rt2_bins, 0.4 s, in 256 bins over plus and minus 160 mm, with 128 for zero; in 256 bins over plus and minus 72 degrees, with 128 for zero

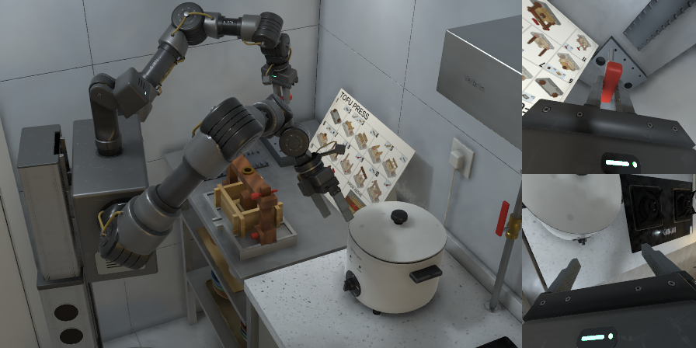R 566 -241 293, 42 -41 -81, 18 -84 51, 110. L 594 425 248, 16 10 -98, -64 77 -2, 21. Base. Camera 112 -1501 1316, 17 81 -56, 98 -21 0

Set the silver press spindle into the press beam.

0 128 128 128 128 128 128 0 88 60 154 127 132 181 231 128 128 128
